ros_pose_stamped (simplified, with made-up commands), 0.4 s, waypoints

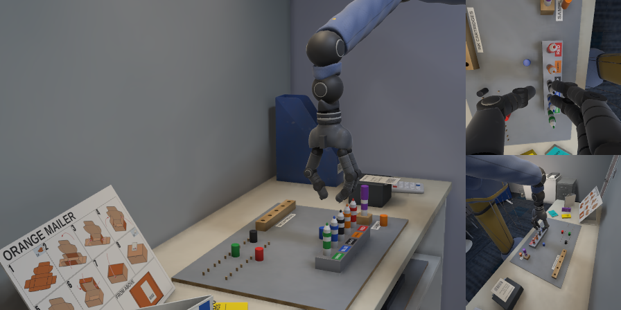R 612 -325 158, -6 3 -100, -92 38 6, 28, tips 0 -26 177, 15 24 178, -15 24 178. Base. Camera 586 1161 603, 18 -96 -23, -98 -18 -3
pose: {position: {x: 0.6119, y: -0.3251, z: 0.1583}, orientation: {x: 0.554, y: -0.832, z: -0.028, w: 0.016}}
gripper: {position: 0.0280}
thumb: {thumb_x: 0.0000, thumb_y: -0.0261, thumb_z: 0.1765}
index: {index_x: 0.0152, index_y: 0.0244, index_z: 0.1785}
middle: {middle_x: -0.0152, middle_y: 0.0243, middle_z: 0.1780}
base: {forward: 0.0000, left: 0.0000, turn_left: 0.000}

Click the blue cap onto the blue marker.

pose: {position: {x: 0.6423, y: -0.3805, z: 0.1033}, orientation: {x: 0.489, y: -0.872, z: -0.024, w: 0.014}}
gripper: {position: 0.0284}
thumb: {thumb_x: 0.0000, thumb_y: -0.0264, thumb_z: 0.1765}
index: {index_x: 0.0152, index_y: 0.0246, index_z: 0.1784}
middle: {middle_x: -0.0152, middle_y: 0.0244, middle_z: 0.1779}
base: {forward: 0.0000, left: 0.0000, turn_left: 0.001}
